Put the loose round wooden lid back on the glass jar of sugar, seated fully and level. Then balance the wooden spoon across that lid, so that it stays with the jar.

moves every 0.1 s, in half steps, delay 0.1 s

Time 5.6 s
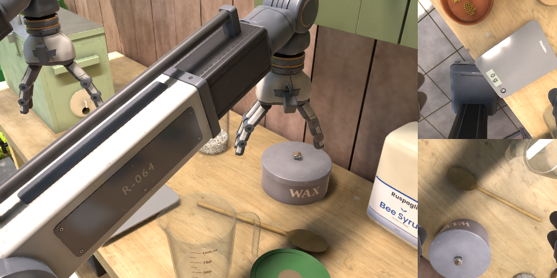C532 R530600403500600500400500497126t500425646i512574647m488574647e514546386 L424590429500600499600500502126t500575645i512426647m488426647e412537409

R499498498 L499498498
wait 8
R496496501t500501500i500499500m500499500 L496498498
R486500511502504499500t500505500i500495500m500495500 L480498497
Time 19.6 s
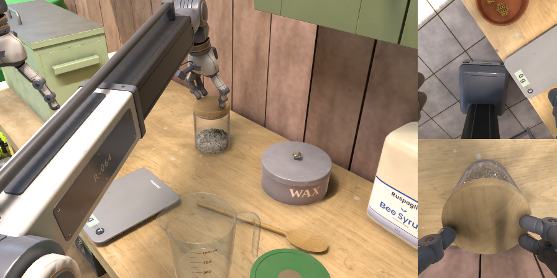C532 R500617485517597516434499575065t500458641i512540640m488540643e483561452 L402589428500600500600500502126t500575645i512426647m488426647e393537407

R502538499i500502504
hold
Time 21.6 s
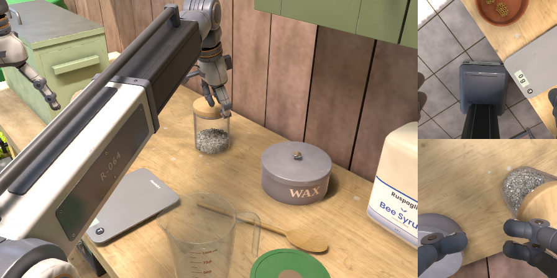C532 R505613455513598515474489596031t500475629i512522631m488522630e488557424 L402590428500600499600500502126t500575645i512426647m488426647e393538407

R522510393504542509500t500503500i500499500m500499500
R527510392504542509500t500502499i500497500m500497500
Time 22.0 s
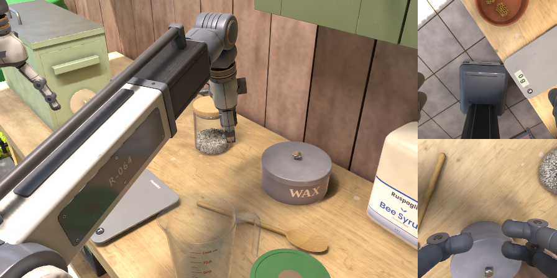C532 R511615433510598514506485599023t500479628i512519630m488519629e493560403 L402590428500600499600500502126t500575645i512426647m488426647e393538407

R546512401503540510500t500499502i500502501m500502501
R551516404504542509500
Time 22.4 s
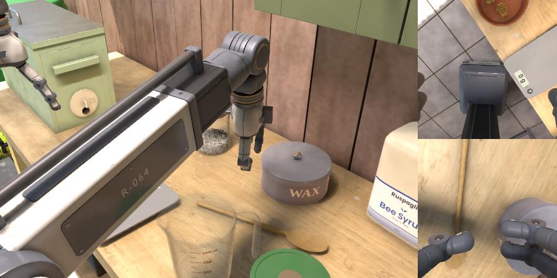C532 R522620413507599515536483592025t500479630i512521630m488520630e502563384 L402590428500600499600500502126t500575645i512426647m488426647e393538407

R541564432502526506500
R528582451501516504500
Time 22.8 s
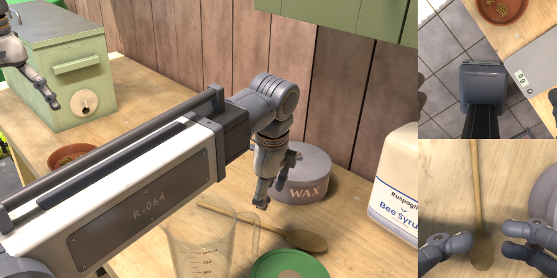C532 R529636402505599515549484586026t500478629i512521631m488521630e508577375 L402590428500600499600500502126t500575645i512426647m488426647e393538407

R501560494
R499532498
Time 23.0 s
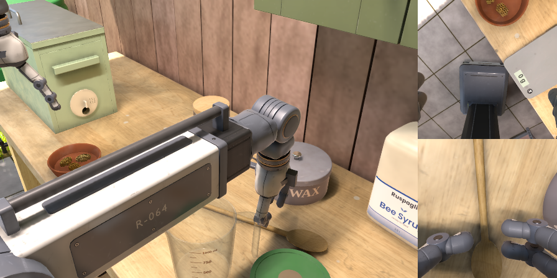C532 R529644401505599515549484586026t500478629i512521631m488521630e508582375 L402590428500600499600500502126t500575645i512426647m488426647e393538407

hold
hold
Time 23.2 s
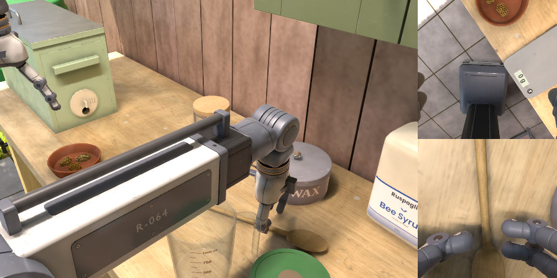C532 R529645401506599515549484586026t500478629i512521631m488521630e508584375 L402590428500600499600500502126t500575645i512426647m488426647e393538407

hold
R499498498
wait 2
R500498500
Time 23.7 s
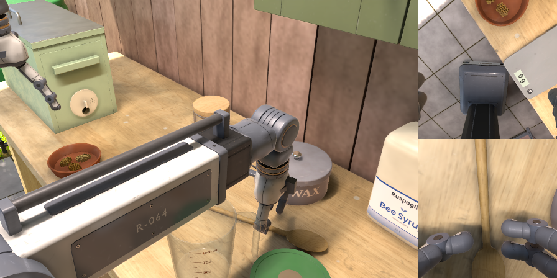C532 R529645401506599515548484586026t500478629i512521631m488521630e508584375 L402590428500600499600500502126t500575645i512426647m488426647e393538407

hold
hold
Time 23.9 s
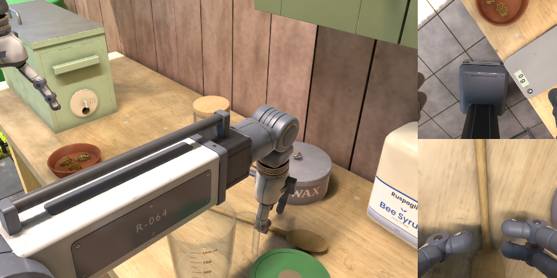C532 R529645401506599515548484586026t500478629i512521631m488521630e508584375 L402590428500600499600500502126t500575645i512426647m488426647e393538407

R499500498t500502500i500499500
R496512501m500499500
R494524502t500504498i500497499m500498499
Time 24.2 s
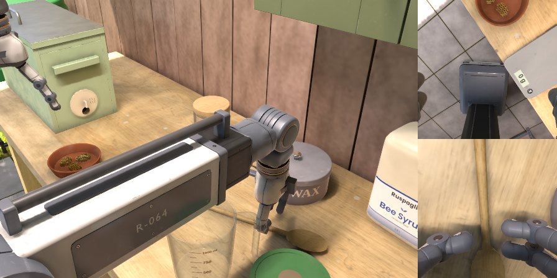C532 R529646401506599515549484586025t500479629i512521630m488521630e508585375 L402590428500600499600500502126t500575645i512426647m488426647e393538407

R495528504t500501500i500499500m500499500
R497528502t500502499i500498499m500498499
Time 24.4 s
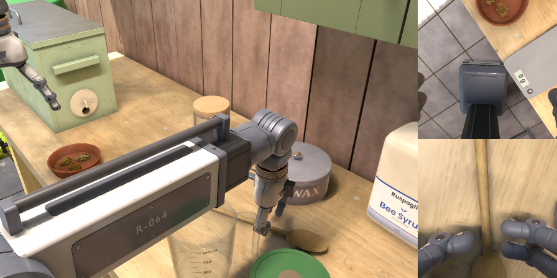C532 R528649402506599515549484586022t500481629i512519630m488520630e507587375 L402590428500600499600500502126t500575645i512426647m488426647e393538407

R498524501t500503501i500496501m500496501
R499520498
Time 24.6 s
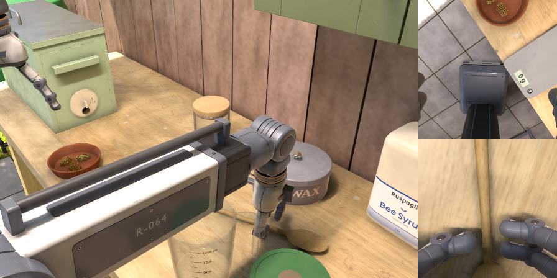C532 R528652402506599515549484586021t500481629i512519630m488519630e507590376 L402590428500600499600500502126t500575645i512426647m488426647e393538407

Rt500503501i500496501m500496501
R499502498t500503500i500495500m500495500
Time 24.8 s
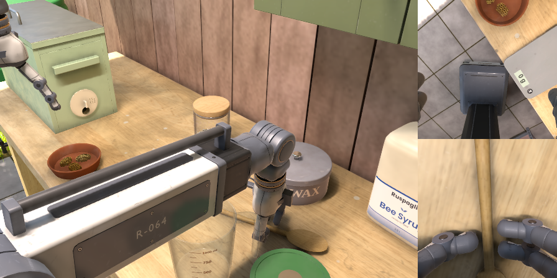C532 R528655402506599515549484586016t500483629i512516631m488516631e507591376 L402590428500600499600500502126t500575645i512426647m488426647e393538407

Rt500503500i500494500m500495500
Rt500503500i500494500m500495500
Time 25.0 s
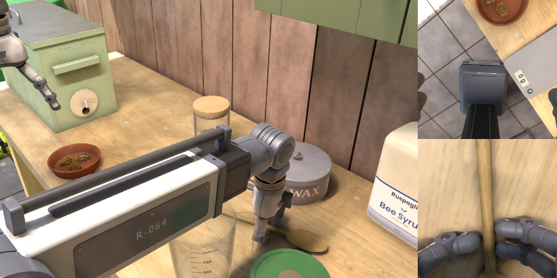C532 R528655402506599515549484586013t500485630i512514631m488514631e507591376 L402590428500600499600500502126t500575645i512426647m488426647e393538407

Rt500503500i500494500m500495500
Rt500500499i500499499m500499499
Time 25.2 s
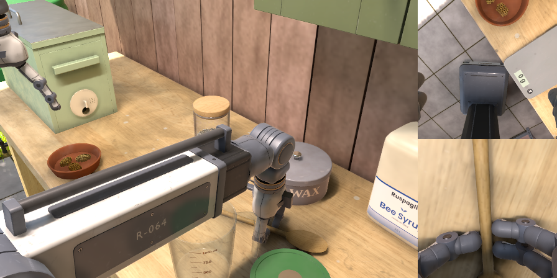C532 R528655402506599515549484586008t500486630i512511632m488511631e507591376 L402590428500600499600500502126t500575645i512426647m488426647e393538407

Rt500502497i500497497m500498498
Rt500505496i500496496m500496497
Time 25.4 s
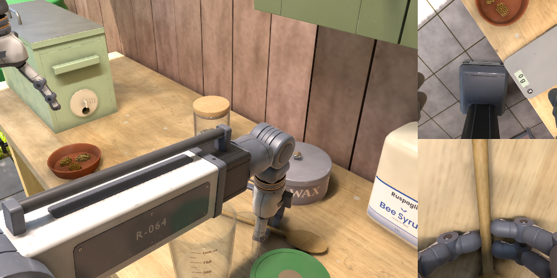C532 R528655402506599515549484586008t500486630i512511631m488511631e507591376 L402590428500600499600500502126t500575645i512426647m488426647e393538407

R499496498i500495497
R499482498t500506497i500495498m500495498
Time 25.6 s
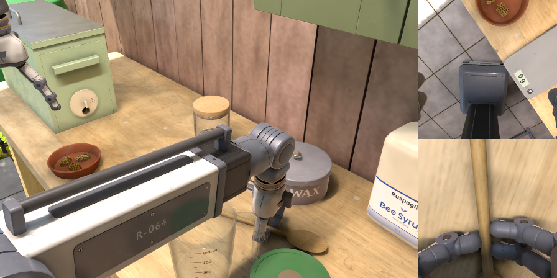C532 R528655402506599515549484586007t500486629i512510630m488510630e507591376 L402590428500600499600500502126t500575645i512426647m488426647e393538407

R499466498
R499446498
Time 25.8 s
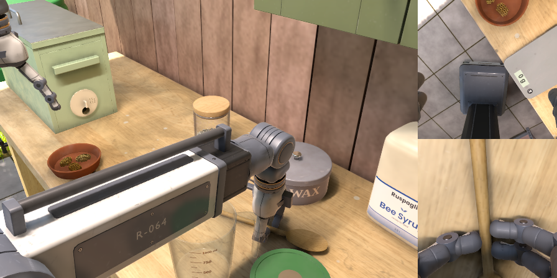C532 R528654402506599515549484586006t500487628i512510630m488510630e507590376 L402590428500600499600500502126t500575645i512426647m488426647e393538407

R498428501t500506497i500495498
R491410512
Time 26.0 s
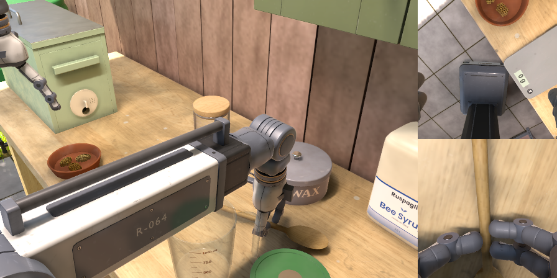C532 R528647402506599515548484586006t500487629i512509630m488509630e507583376 L402590428500600499600500502126t500575645i512426647m488426647e393538407

R479402526
R464410545
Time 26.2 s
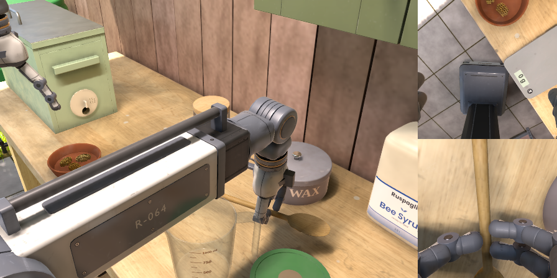C532 R527637404506599515548484586006t500487629i512509631m488509630e506575378 L402590428500600499600500502126t500575645i512426647m488426647e393538407

R451424562
R445438574
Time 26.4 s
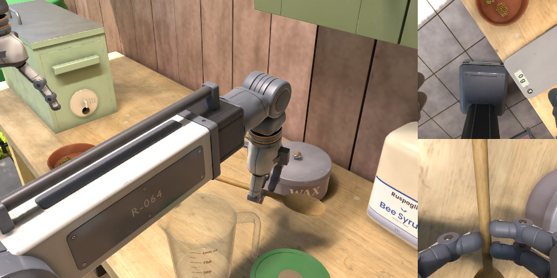C532 R523628409506599515548484586006t500487629i512509631m488509630e502568383 L402590428500600499600500502126t500575645i512426647m488426647e393538407

R443446578503500500500
R447452582
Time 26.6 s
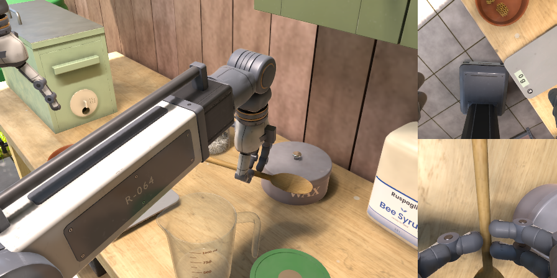C532 R517622418506599515548484586006t500487629i512509631m488509630e498564390 L402590428500600499600500502126t500575645i512426647m488426647e393538407

R452458589
R458468597500500500500
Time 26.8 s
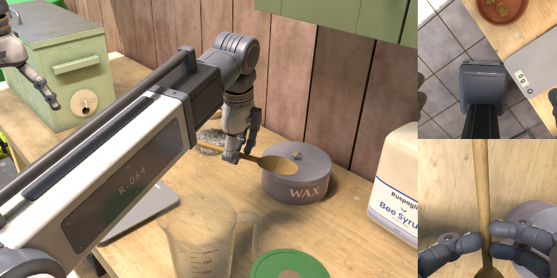C532 R512617427506599516548483586006t500487629i512509631m488509630e494560399 L402590428500600499600500502126t500575645i512426647m488426647e393538407

R464474602
R470480603
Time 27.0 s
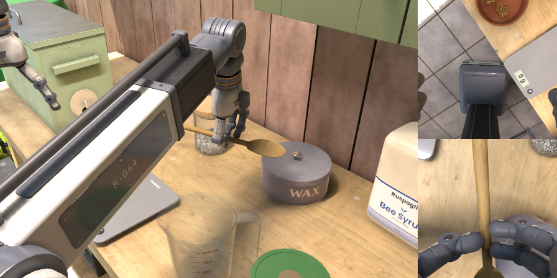C532 R507614437506599515548484586006t500487629i512509631m488509630e492558409 L402590428500600499600500502126t500575645i512426647m488426647e393538407

R475486604
R479492606
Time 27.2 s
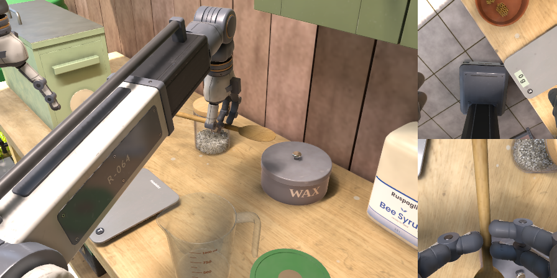C532 R504612449506599515548484586006t500487629i512509631m488509630e490557420 L402590428500600499600500502126t500575645i512426647m488426647e393538407

R483496608
R486498608
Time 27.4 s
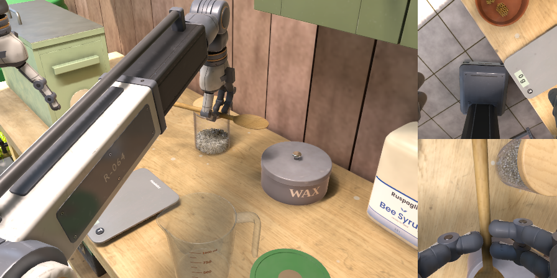C532 R503612457506599515548484586006t500487629i512509631m488509630e490556426 L402590428500600500600500502126t500575645i512426647m488426647e393538407

R486498605
R486504591
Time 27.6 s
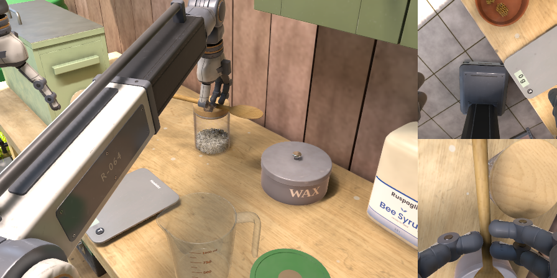C532 R501612472506599515549484586006t500487629i512509631m488509630e489556443 L402590429500600499600500502126t500575645i512426647m488426647e393538407

R487510572
R494522542
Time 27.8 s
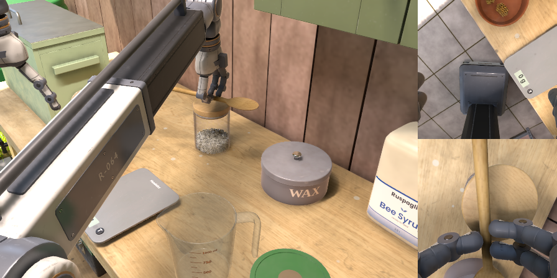C532 R500613482506599515549484586006t500487629i512510631m488509630e488557451 L402590429500600499600500502126t500575645i512426647m488426647e393538407

R498530517
R500526500
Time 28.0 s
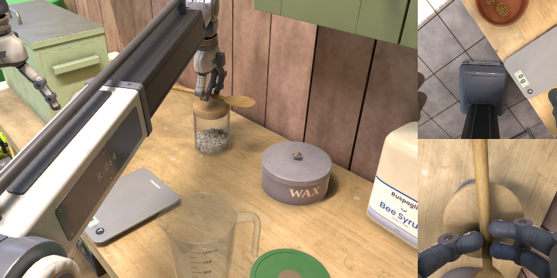C532 R500616486506599515549484586006t500487629i512510631m488509630e488560453 L402590429500600499600500502126t500575645i512426647m488426647e393538407

R499516496
R499506496
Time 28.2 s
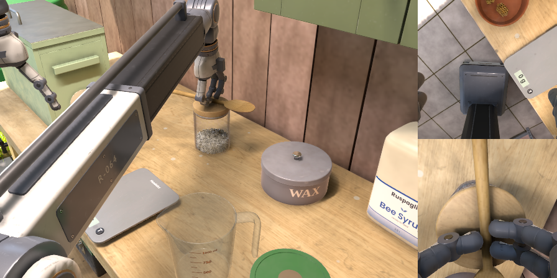C532 R499619486506599516549484586006t500487629i512510631m488510630e488562453 L402590429500600499600500502126t500575645i512426647m488426647e393538407

hold
hold
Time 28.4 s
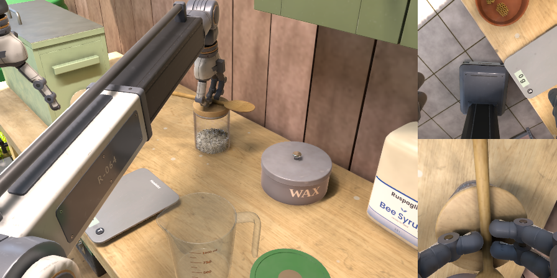C532 R499619486506599516549483586006t500488628i512510631m488510630e488562453 L402590428500600499600500502126t500575645i512426647m488426647e393538407

R500508497i500493497m500494498
R500510497t500504499i500495498m500496499
Rt500501499i500498499m500498499
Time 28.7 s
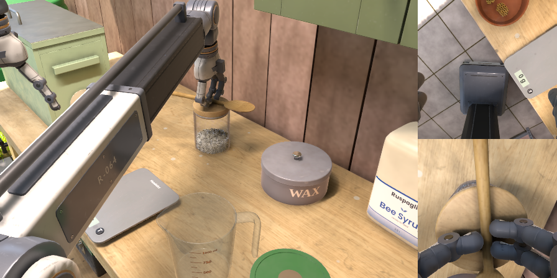C532 R499619486506599516549483586006t500487628i512510631m488510630e488562453 L402590428500600499600500502126t500575645i512426647m488426647e393538407

Rt500499500i500501500m500501500
Rt500498500i500502500m500502500
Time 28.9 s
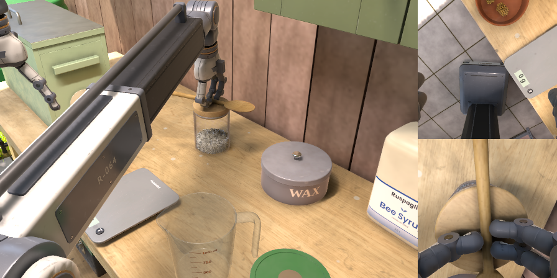C532 R499619486506599516549483586006t500487628i512510631m488510630e488562453 L402590428500600500600500502126t500575645i512426647m488426647e393538407

Rt500496501i500504501m500504501
Rt500495500i500504500m500504500
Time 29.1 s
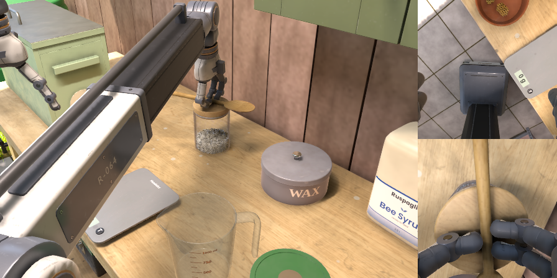C532 R499620486506599516549483586009t500486628i512512631m488512630e488563453 L402590428500600499600500502126t500575645i512426647m488426647e393538407

Rt500489502i500511500m500510500
Rt500487503i500509500
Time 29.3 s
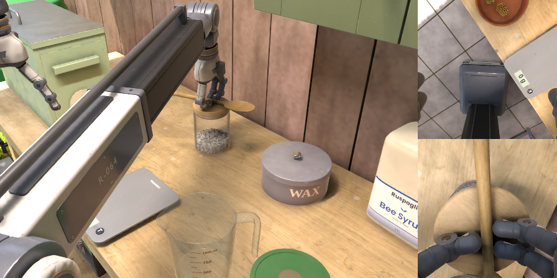C532 R500620486506599516549483586013t500485627i512514631m488514630e488563453 L402590428500600499600500502126t500575645i512426647m488426647e393538407

Rt500487504i500506500
Rt500489504
